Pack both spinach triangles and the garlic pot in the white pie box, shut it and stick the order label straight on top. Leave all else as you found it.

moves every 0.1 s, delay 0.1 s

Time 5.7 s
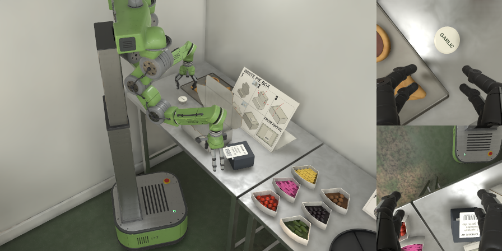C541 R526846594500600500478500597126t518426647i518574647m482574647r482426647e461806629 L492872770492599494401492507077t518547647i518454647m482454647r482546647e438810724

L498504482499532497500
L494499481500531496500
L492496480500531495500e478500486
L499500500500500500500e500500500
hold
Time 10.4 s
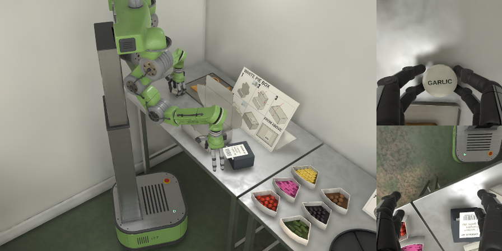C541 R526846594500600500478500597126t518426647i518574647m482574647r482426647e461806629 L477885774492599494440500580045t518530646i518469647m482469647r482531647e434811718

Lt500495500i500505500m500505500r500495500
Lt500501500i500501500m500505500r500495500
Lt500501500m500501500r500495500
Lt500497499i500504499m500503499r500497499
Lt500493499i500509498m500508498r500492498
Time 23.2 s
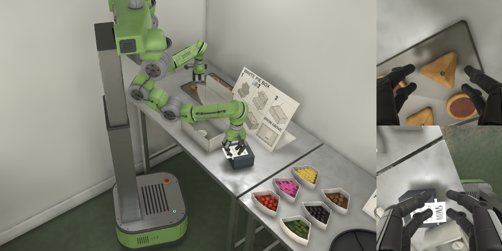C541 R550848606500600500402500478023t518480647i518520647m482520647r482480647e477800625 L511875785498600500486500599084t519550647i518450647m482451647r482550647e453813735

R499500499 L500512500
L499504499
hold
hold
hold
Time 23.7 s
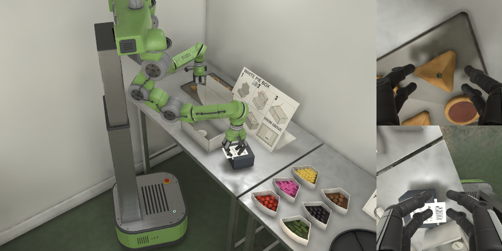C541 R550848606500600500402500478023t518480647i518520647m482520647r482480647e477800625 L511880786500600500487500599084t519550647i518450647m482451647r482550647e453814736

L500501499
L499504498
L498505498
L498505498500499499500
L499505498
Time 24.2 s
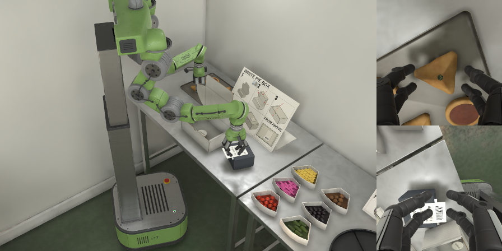C541 R550848606500600500402500478023t518480647i518520647m482520647r482480647e477800625 L511881785500600500487500599084t519550647i518450647m482451647r482550647e453814736

L499505499500500500500
L499505500
L499505500
L499506500
L499506500
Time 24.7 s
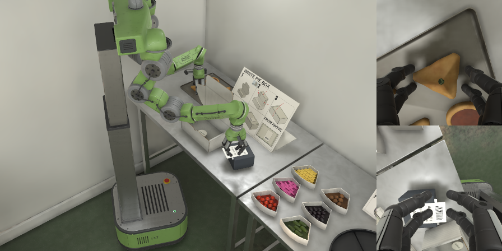C541 R550848606500600500402500478023t518480647i518520647m482520647r482480647e477800625 L511884785500600500486500599084t519550647i518450647m482451647r482550647e452815736

L499499500
hold
hold
hold
hold
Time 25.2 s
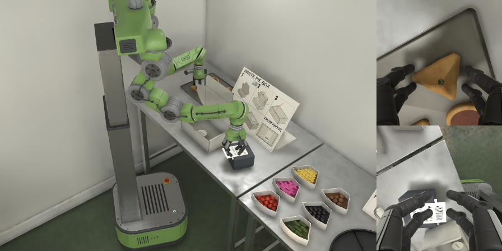C541 R550848606500600500402500478023t518480647i518520647m482520647r482480647e477800625 L511885785500600500486500599084t519550647i518450647m482450647r482550647e452815736

hold
Lt500498500
L499500499t500492500i500506500m500506500r500494500
Lt500487500i500511500m500511500r500489500
Lt500490500i500512500m500512500r500488500
Lt500494500i500512500m500512500r500488500
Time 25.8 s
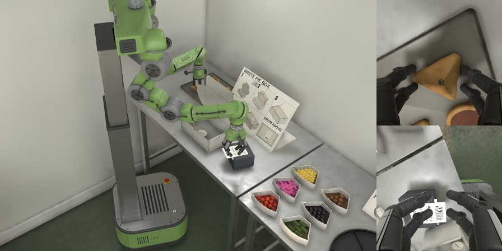C541 R550848606500600500402500478023t518480647i518520647m482520647r482480647e477800625 L511885785500600500486500599072t519543647i518455647m482455647r482546647e452815736

Lt500492500i500512500m500512500r500488500
Lt500489500i500512500m500512500r500488500
Lt500488500i500513500m500512500r500488500
Lt500498499i500503499m500503499r500497499
Lt500497499i500506499m500506499r500494499
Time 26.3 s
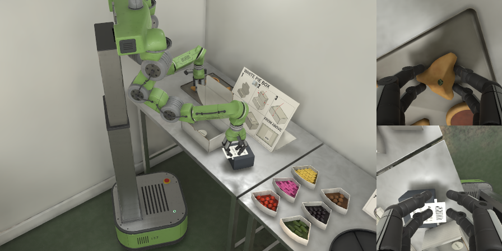C541 R550848606500600500402500478023t518480647i518520647m482520647r482480647e477800625 L511884785500600500486500599045t519530647i518469647m482470647r482532647e452815736

Lt500496499i500506499m500506499r500494499
hold
hold
Lm500505499
hold
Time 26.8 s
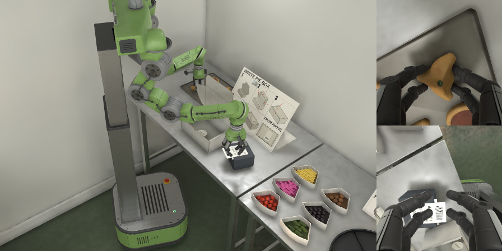C541 R550848606500600500402500478023t518480647i518520647m482520647r482480647e477800625 L511885785500600500486500599041t519529647i518471647m482472647r482529647e452815736

hold
L499492500
L499484499
L498477494500501501500i500504499
L495476485500503503500i500504499
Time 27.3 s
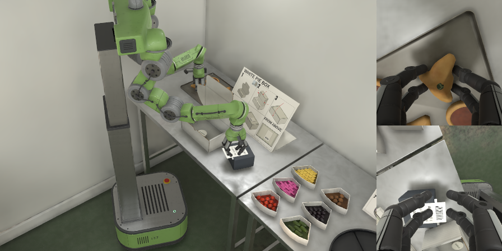C541 R550848606500600500402500478023t518480647i518520647m482520647r482480647e477800625 L511882785500600500486500599040t519528647i518472647m482473647r482528647e452815735

L490478470500507506500
L486482457500511508500
L483484450499512509500r500496499
L481485448498513508500
L479484449498513505500
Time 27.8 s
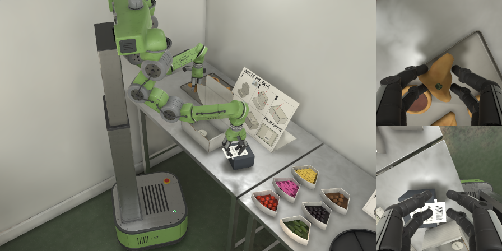C541 R550848606500600500402500478023t518480647i518520647m482520647r482480647e477800625 L505871768490599501500499600039t519528646i518473647m482473647r482528647e445812728

L477482450498514502500
L475480450498514500500
L475480450499514499500
L478480449499515497500
L483481448498515496500
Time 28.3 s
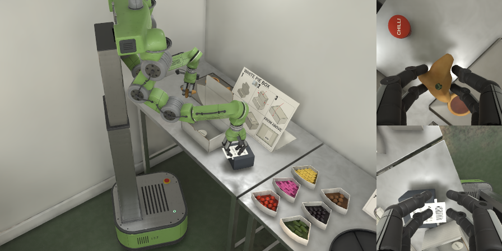C541 R550848606500600500402500478023t518480647i518520647m482520647r482480647e477800625 L494861742487599503525500597039t519528646i518473647m482473647r482528646e427807722

L492485446497515497500
L501490445497515497500
L513495446497515497500
L523499447497514498500
L529502449497513498500
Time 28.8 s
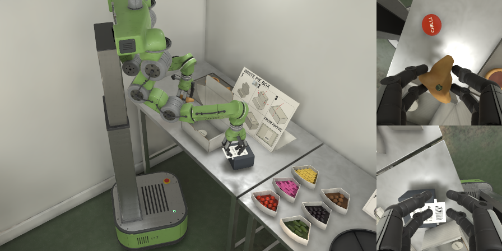C541 R550848606500600500402500478023t518480647i518520647m482520647r482480647e477800625 L492855714494600504550500587039t519528646i518473647m482473647r482528646e422806729

L532502451497512498500
L535503453497512498500
L538503455498512498500
L539503457498511498500
L540503459498511498500
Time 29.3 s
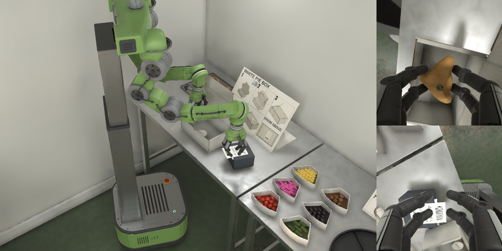C541 R550848606500600500402500478023t518480647i518520647m482520647r482480647e477800625 L509856689497600502568500573039t519528646i518473647m482473647r482528646e444810723

L538504463498510498500
L533505468499508498500
L525507475499506498500
L517507483499505498500
L509505491
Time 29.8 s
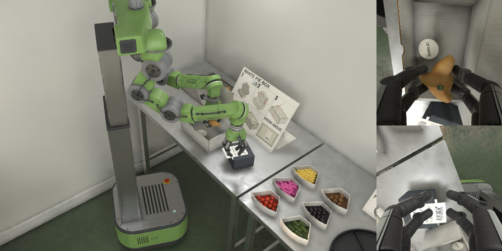C541 R550848606500600500402500478023t518480647i518520647m482520647r482480647e477800625 L527859671499600501579500562039t519528646i518473647m482473647r482528646e463809710

hold
hold
L499499502499500500500
hold
hold
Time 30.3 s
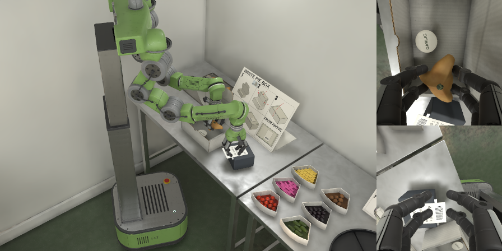C541 R550848606500600500402500478023t518480647i518520647m482520647r482480647e477800625 L530861668500600500580500560039t519528646i518473647m482473647r482528646e465809709

hold
hold
hold
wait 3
L499508500
L499518500
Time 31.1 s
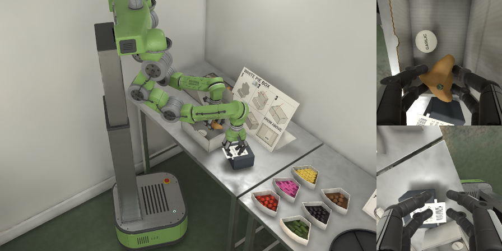C541 R550848606500600500402500478023t518480647i518520647m482520647r482480647e477800625 L530861668500600500580500560039t519528646i518473647m482473647r482528646e465809709

L498528501
L499532501
L499533501
L499530501
L499523501
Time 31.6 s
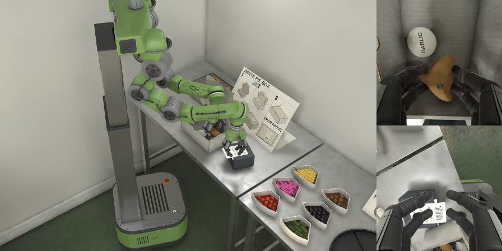C541 R550848606500600500402500478023t518480647i518520647m482520647r482480647e477800625 L530875668499600500580500560039t519528646i518473647m482473647r482528646e465812709

L499517500
L499512500
L498510501
Lt500502500i500499500m500499500r500501500
L499501501t500509500i500491500m500491500r500509500
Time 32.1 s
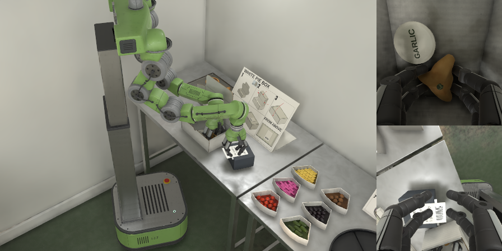C541 R550848606500600500402500478023t518480647i518520647m482520647r482480647e477800625 L530884668500600500580500560039t519528646i518473647m482473647r482528646e465814709

Lt500513500i500486500m500486500r500513500
Lt500510500i500488500m500487500r500512500
Lt500507500i500490500m500490500r500509500
Lt500502500m500493500r500506500
Li500495500
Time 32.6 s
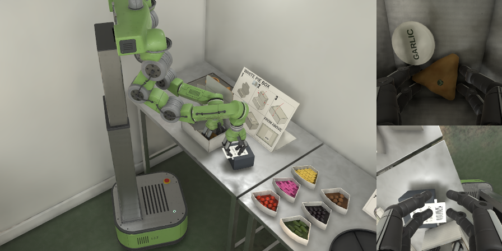C541 R550848606500600500402500478023t518480647i518520647m482520647r482480647e477800625 L530885668500600500580500560066t519541647i518460647m482460647r482541647e465814709

Lt500499500
Lm500501500
Li500500499m500503500
Li500501499r500499500
Li500503500
L499498500m500502500
L499489500m500502500r500498500
L499477501
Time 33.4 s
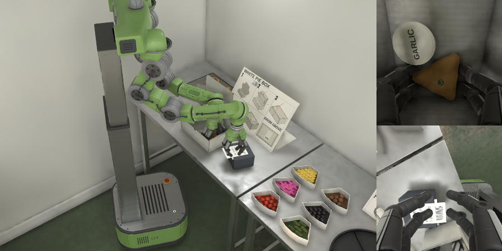C541 R550848606500600500402500478023t518480647i518520647m482520647r482480647e477800625 L530884668500600500580500560070t519542647i518457646m482457647r482544647e465814709

L499462501i500501500
L497454502t500503500i500497500m500497500r500502500
L490456507501498500500t500508500i500493500m500492500r500507500
L480465516501496501500i500493500
L467475526501493502500
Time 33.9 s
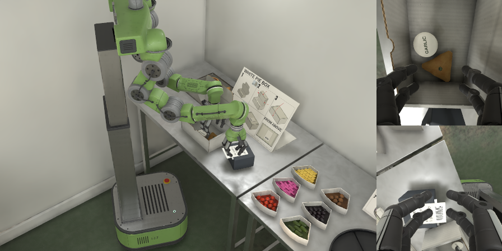C541 R550848606500600500402500478023t518480647i518520647m482520647r482480647e477800625 L527865670501600500579499561078t519547647i518453647m482454647r482547647e463811710

L458483533502491502500
L453489538502490502500
L453492540502489502500
L456494543503489502500
L459496546503489503500
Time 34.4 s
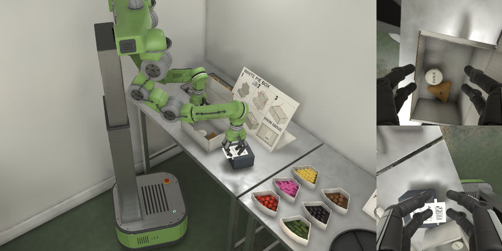C541 R550848606500600500402500478023t518480647i518520647m482520647r482480647e477800625 L506857688498600502567500574084t519550647i518450647m482451647r482549647e444811723

Re500501500 L464497549502490503500e457488518
L469499553502489503500
L475501556503489503500
L480503558503489503500
L491506559503488502500
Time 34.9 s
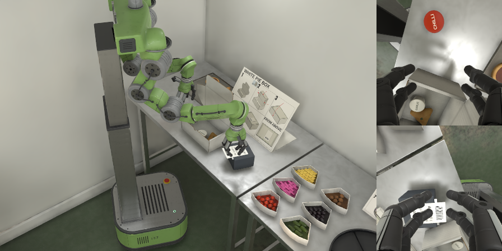C541 R550848606500600500402500478023t518480647i518520647m482520647r482480647e477800625 L490856715493600504552500585084t519550647i518450647m482451647r482549647e421807730

L503508559503487502500
L515511556502487502500
L525513553502488501500
L533514550502488500500
L538514547502488500500
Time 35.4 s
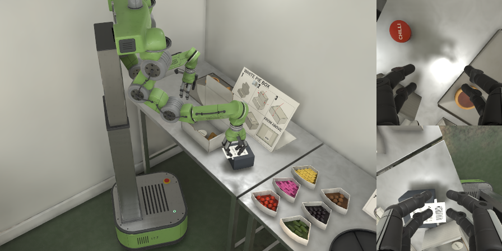C541 R550848606500600500402500478023t518480647i518520647m482520647r482480647e477800625 L496861744490599504532500595084t519550647i518450647m482451647r482550647e426807722

L542514544502487500500
L544513540502487499500
L547511537501487497500
L549510533501487496500
L551509529501486496500
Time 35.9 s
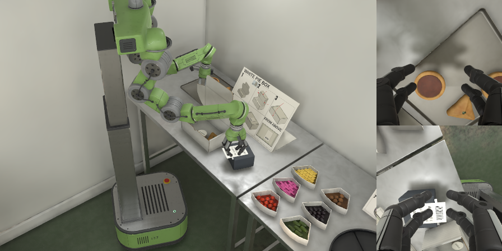C541 R550848606500600500402500478023t518480647i518520647m482520647r482480647e477800625 L519868765490599502509499600084t519550647i518450647m482451647r482550647e453811731

L554507524501485495500
L555506521500485494500
L552507517500486494500
L544510513500489494500
L533514509500491495500
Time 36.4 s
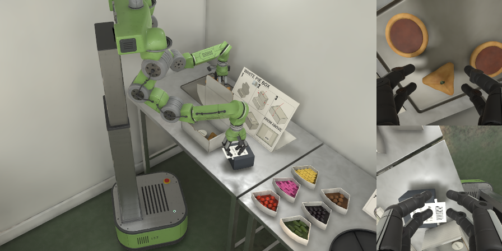C541 R550848606500600500402500478023t518480647i518520647m482520647r482480647e477800625 L547873776496600500484499599084t519550647i518450647m482450647r482550647e477807742

L518516505
L506516501
L500511500
L499503500
hold
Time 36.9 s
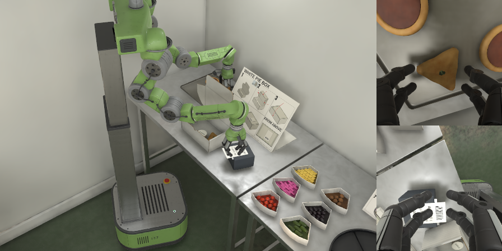C541 R550848606500600500402500478023t518480647i518520647m482520647r482480647e476800625 L554880778499600500478500598084t519550647i518450647m482450647r482550647e485805746

hold
L499500500
L498501500
L496503500
L495504500
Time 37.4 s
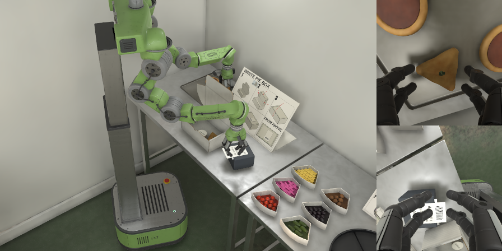C541 R550848606500600500402500478023t518480647i518520647m482520647r482480647e476800625 L553880778500600500478500598084t519550647i518450647m482450647r482550647e484805746

L495504500
L496504500
L497505499
L498505499
L499505500
